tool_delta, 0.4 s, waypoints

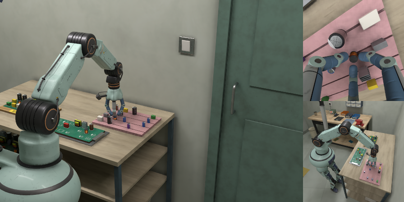R -187 873 1824, 0 100 -1, -3 1 100, 23, tips 0 -20 146, 17 10 146, -17 10 146. Base. Camera 918, 0 40 92, 100 -1 0

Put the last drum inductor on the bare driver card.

R500500511500500500501t500500500i500500500m500500500
